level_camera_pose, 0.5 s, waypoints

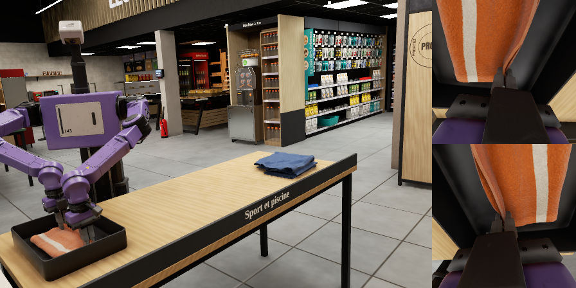R -618 523 1193, 5 100 5, -71 7 -71, 9. L -463 523 1038, 5 100 5, 70 -7 71, 8. Base. Camera 1361, -1 20 98, 100 7 0
R346631548505600505429507429009 L384631510505600505570493571008 B500500500

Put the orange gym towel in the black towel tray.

R347631550505600505430508429034 L386631511505600505570493571035
